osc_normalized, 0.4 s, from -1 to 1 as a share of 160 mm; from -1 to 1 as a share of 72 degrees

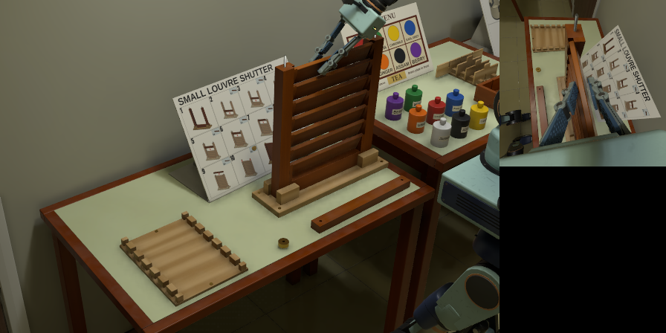R 536 131 387, 28 58 -77, 94 0 34, 25. Base. Camera -685 1302 1169, 66 -51 -55, -61 -80 1

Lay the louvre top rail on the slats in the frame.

[-0.174, -0.038, 0.222, -0.001, 0.010, 0.021, 0.15, 0.000, 0.000, 0.000]
